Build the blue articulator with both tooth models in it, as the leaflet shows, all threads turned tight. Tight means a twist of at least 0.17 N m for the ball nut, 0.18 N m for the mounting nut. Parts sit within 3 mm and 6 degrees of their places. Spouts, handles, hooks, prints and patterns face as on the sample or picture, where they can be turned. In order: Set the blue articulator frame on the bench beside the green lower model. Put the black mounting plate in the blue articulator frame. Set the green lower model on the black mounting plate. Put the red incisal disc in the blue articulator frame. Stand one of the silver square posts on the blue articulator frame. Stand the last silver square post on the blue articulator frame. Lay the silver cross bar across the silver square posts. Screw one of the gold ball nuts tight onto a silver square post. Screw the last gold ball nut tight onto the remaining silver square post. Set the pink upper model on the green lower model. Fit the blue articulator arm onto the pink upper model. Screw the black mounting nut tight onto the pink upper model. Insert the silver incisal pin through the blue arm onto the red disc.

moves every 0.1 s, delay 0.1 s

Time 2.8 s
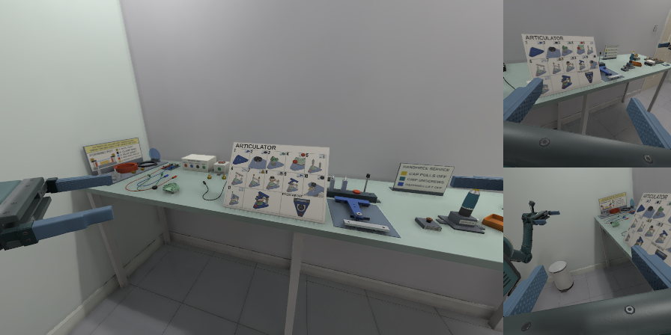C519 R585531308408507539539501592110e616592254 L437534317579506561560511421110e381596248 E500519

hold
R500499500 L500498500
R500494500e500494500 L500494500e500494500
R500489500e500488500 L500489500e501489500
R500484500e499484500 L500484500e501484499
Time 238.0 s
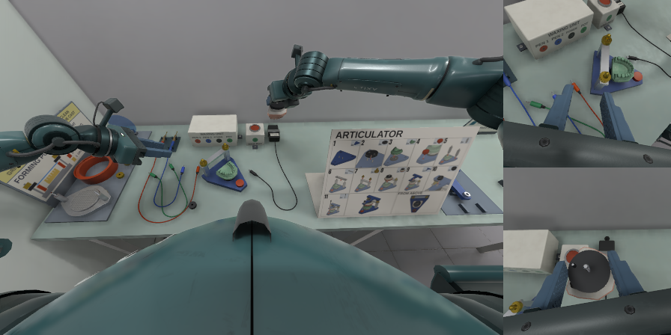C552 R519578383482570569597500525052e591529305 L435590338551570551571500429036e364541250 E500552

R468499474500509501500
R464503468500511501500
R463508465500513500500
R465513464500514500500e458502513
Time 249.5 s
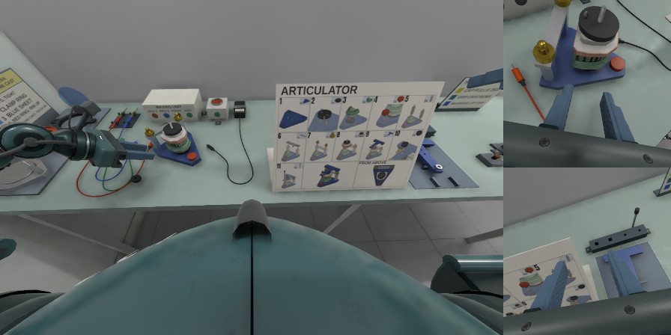C552 R619541336505564576600501492052e633538229 L422591337548570553574500432036e363538242 E500552

R500518500e500520502 L500518500e500521499
R500512500e500518503 L500512500e500518499
L500505500
R500501500
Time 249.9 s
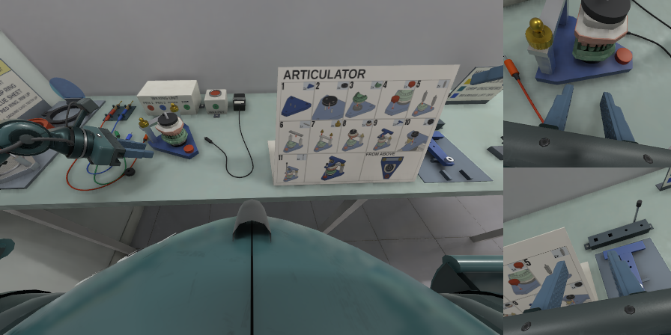C552 R619539336505564576600501492052e633538230 L423589337548570553574500432036e363537241 E500552

hold
hold
hold
R506502500
R514504501501500500500
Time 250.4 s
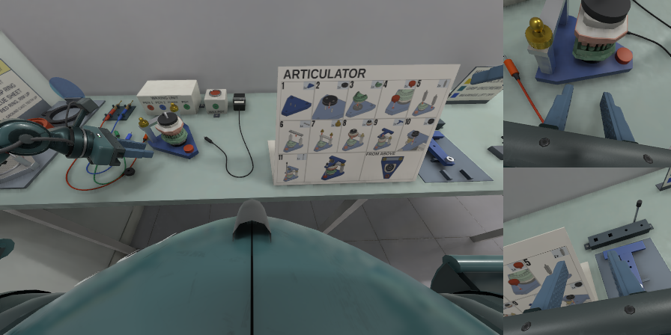C552 R619539336505564576600501492052e633538229 L423589337548570553574500432036e363537242 E500552

R525508503501499500500
R532513504501498500500
R535521506
R535528508501499500500
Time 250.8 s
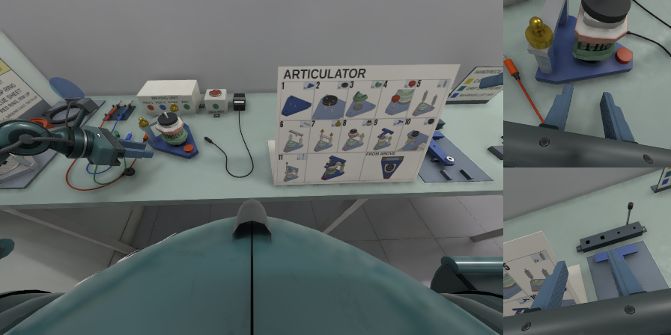C552 R630544337504563577600501494052e632539226 L423589337548570553574500432036e363537241 E500552

R529536509501498500500
R522540510
R515544511501499499500e499503503
R509545511501498500500
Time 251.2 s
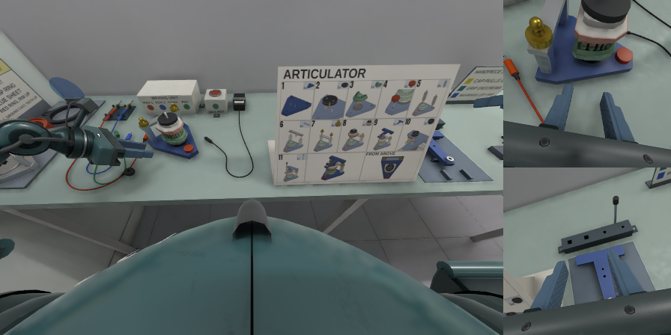C552 R642560342503563578600501496052e632539226 L423589337548570553574500432036e363537242 E500552

R506542511
R504539509501499500500
R501529507
R500519504
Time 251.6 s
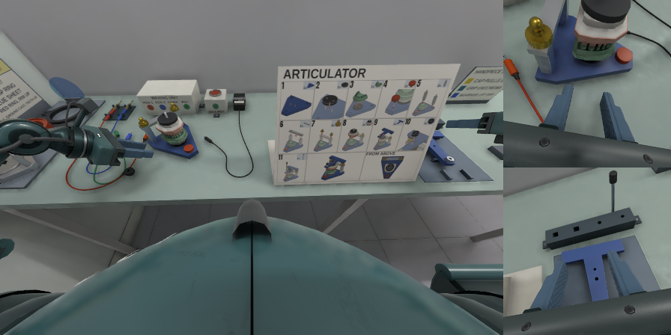C552 R644576346501561579600501498052e633539228 L423589337548570553574500432036e363537241 E500552

R500508502
hold
R500500500
hold
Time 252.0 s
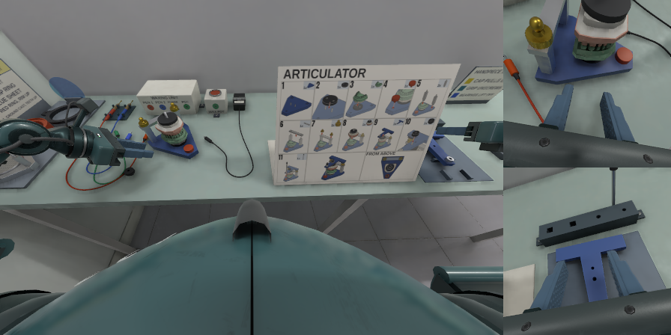C552 R645581347501561579600501498052e633538230 L423589337548570553574500432036e363537242 E500552

R500501501
R500503503
R500507506
R500513511
R500518514500500499500
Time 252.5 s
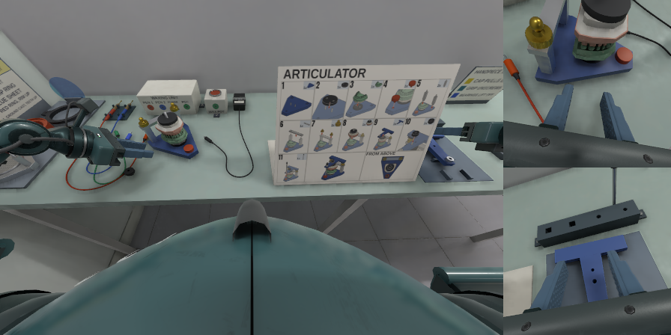C552 R645584350501561579600501498052e633538233 L423589337548570553574500432036e363537242 E500552

R501519513
R501519510
R500516506
R500513502
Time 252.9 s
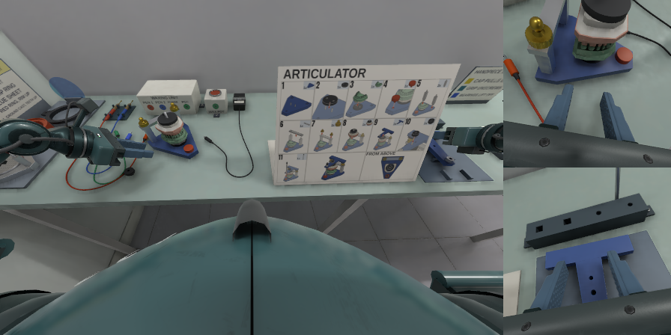C552 R645592354502561579600500498052e633538239 L423589337548570553574500432036e363537241 E500552

R500509500
R500506500
R500503500
hold
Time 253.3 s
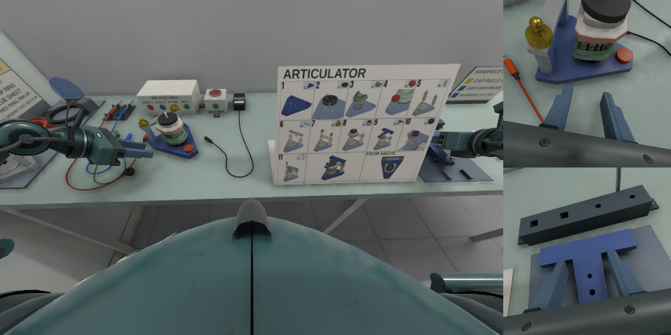C552 R645595354502561579600500498052e633538240 L423589337548570553574500432036e363537241 E500552

R500500500
R500500500500500500472
hold
hold
hold
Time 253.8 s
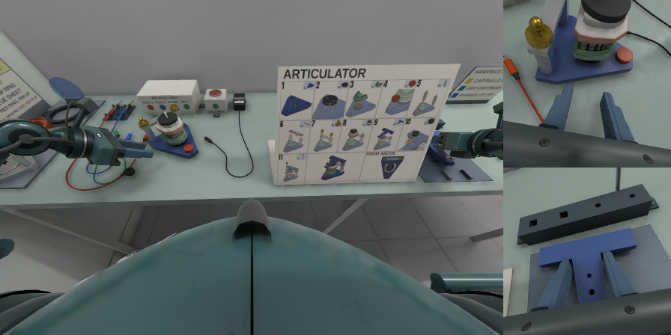C552 R645595354502561579600500498036e633538240 L423589337548570553574500432036e363537242 E500552

hold
hold
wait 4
R500499501
hold
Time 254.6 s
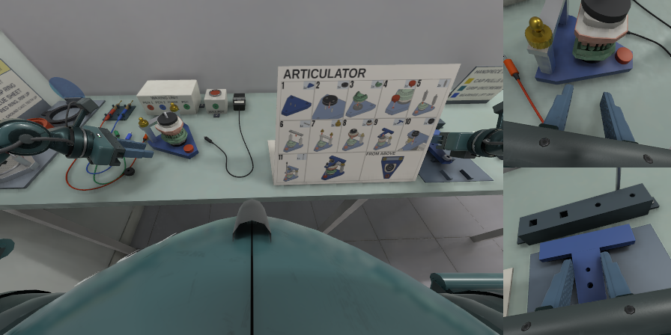C552 R645595354502561579600500498035e633538240 L423589337548570553574500432036e363537241 E500552

hold
hold
R500493500
R500486501500499500500
R499473503501498500500
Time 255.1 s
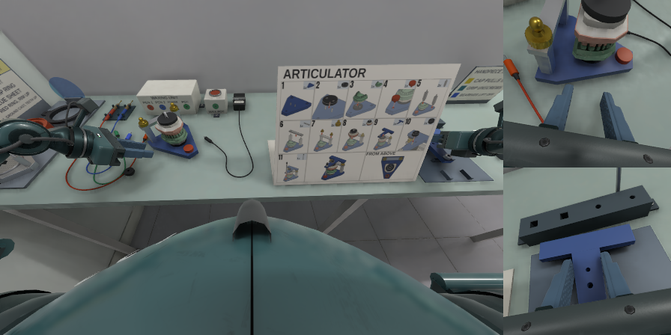C552 R645592355501562579600500499035e633538240 L422589337548570553574500432036e363537241 E500552

R499461504501497500500
R498450507501496500500
R497445508500496500500
R495443509500495500500
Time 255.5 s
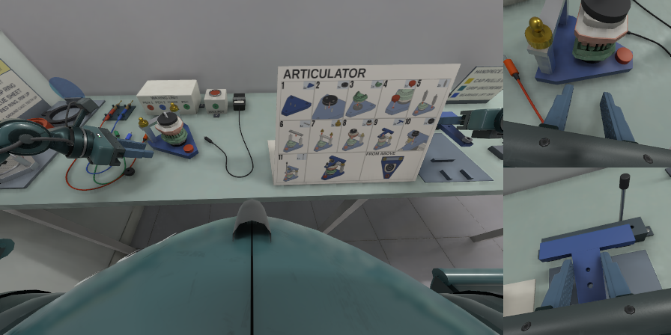C552 R644573357497562579600500504035e633537240 L422589337548570553574500432036e363537241 E500552

R495443509501495500500
R493444509501495500500
R491444508501495499500
R487444508501495499500e496487519
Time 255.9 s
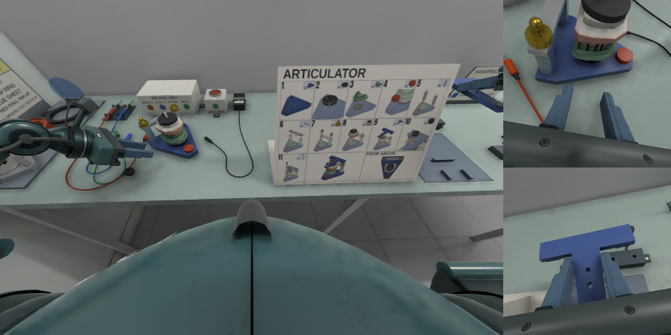C552 R641549361491561578599500512035e632534247 L422589337548570553574500432036e363537241 E500552

R484447507500495500500e495482520
R479448507500495500500
R474450506501496500500
R467455505501496500500
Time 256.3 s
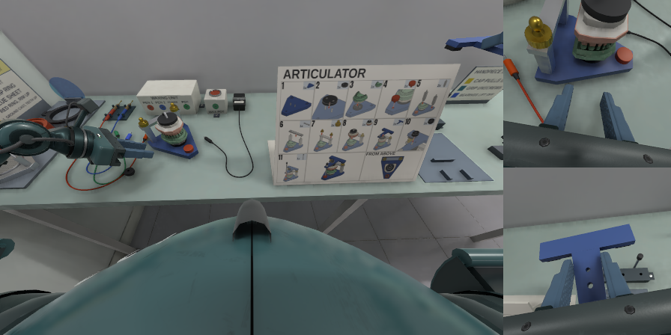C552 R632527364485562577598500519035e630527255 L423589337548570553574500432036e363537241 E500552

R460460504501495500500
R454468502500495500500
R451473501500495500500
R447479499501495500500
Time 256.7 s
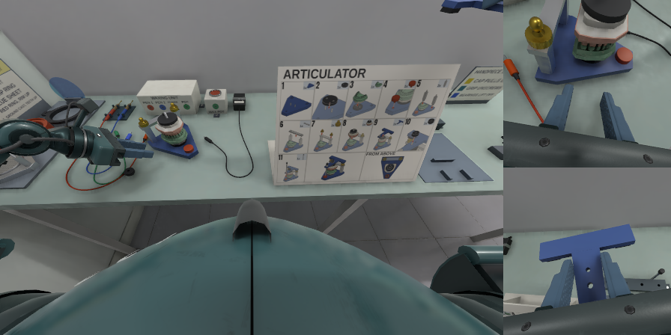C552 R613512365480562576596499526035e627521262 L422589337548570553574500432036e363537241 E500552

R446485498501495500500
R445490497500494500500
R443494497500494500500e493489509
R444497496500495500500
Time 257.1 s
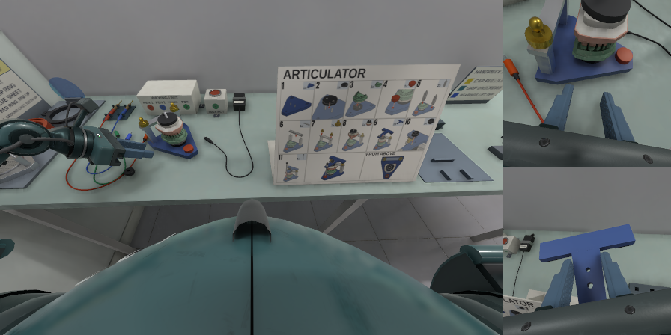C552 R589508365474562574594499534035e624517266 L423589337548570553574500432036e363537241 E500552

R443498495500495500500
R443501495500495500500
R445504495501495500500
R444505495501495501500e489491514
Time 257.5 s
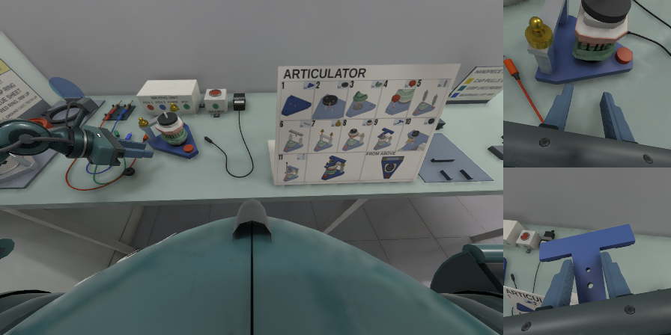C552 R564509363469562572591499541035e620513272 L423589337548570553574500432036e363537241 E500552

R445506494500495501500e486489516
R444507494500495500500e484488517
R445508494500495500500
R445509493500494500500
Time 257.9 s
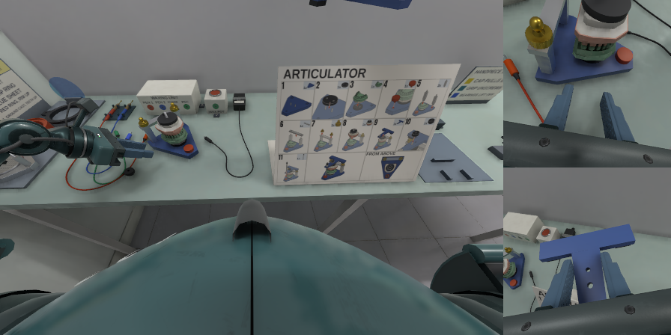C552 R540512361463562570588499547035e613509280 L422589337548570553574500432036e363537241 E500552

R445511492500495500500
R446512493501495500500
R445513492501495500500e474490520
R446514492500495501500e472491519
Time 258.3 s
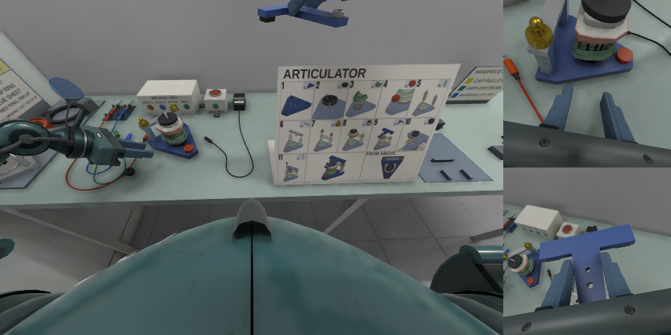C552 R516518358458562567584499554035e603505289 L423589337548570553574500432036e363537241 E500552

R447515492500495501500e470493519
R447517492500495500500e468495520
R448517492500495500500e466496519
R449519491500495500500e465499518
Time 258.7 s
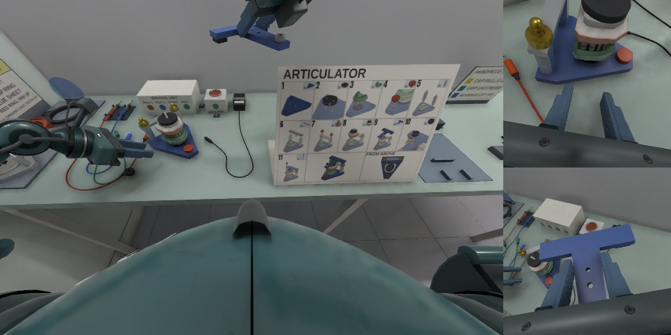C552 R493525355453562563580499560035e589502297 L423589337548570553574500432036e363537241 E500552

R448520491501494500500e463501517
R450521491501495500500e463503515
R450522490500495501500e461505514
R451524490500495501500e461507512
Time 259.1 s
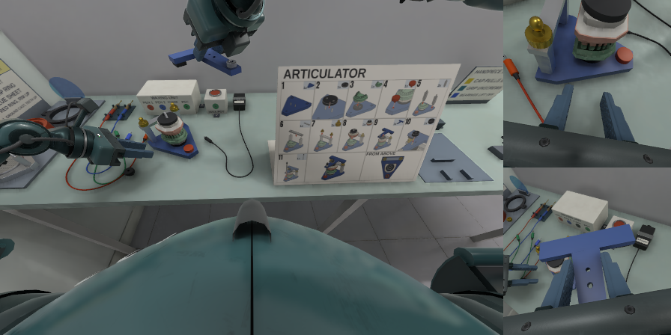C552 R470535351449562559575499566035e572504305 L423589337548570553574500432036e363537241 E500552

R452525490500495500500e461509511
R453527489500495500500e460512509
R455528489501495500500e461514507
R459529490501495500500e464516505
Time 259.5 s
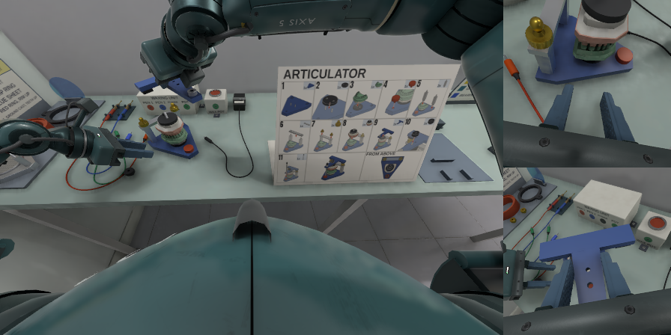C552 R449547347444562555570499571035e554508309 L423589337548570553574500432036e364537241 E500552

R462528490500495501500e467515503
R473521493e475513502
R483514495500498500500e484509501
R493506498
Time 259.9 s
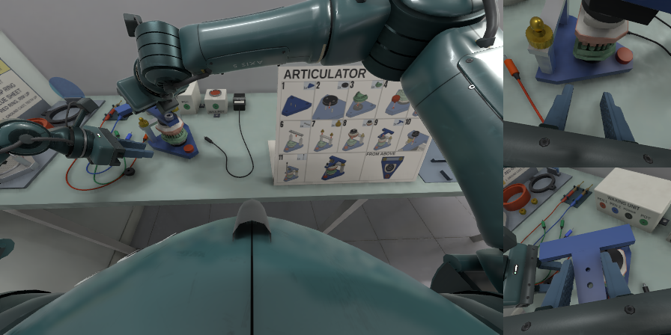C552 R436557343441562552566499575035e543514310 L423589337548570553574500432036e364537241 E500552

R498501500
hold
hold
R500500504
R499502510
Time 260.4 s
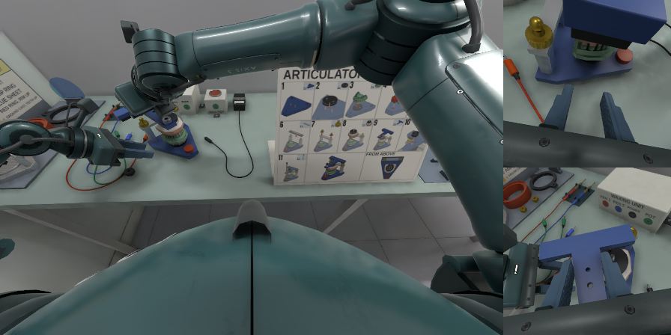C552 R436558343441562552566499575035e542515310 L423589337548570553574500432036e363537242 E500552

R497505518500500501500
R495507524
R494509526500500501500
R495508524
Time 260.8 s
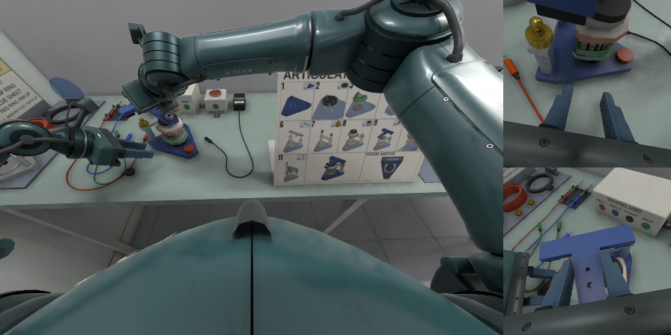C552 R434561352441562552566500575035e539520310 L423589337548570553574500432036e363537241 E500552

R497508517
R498508510
R499508504
R500507501
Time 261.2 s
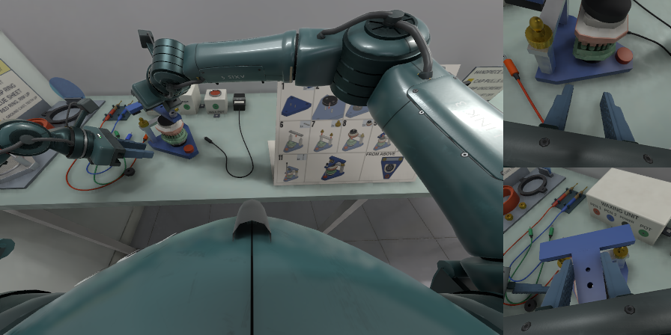C552 R433565359441562552566500575035e537524311 L423589337548570553574500432036e364537241 E500552

R501508500
R501508500
R501509500
R500508499
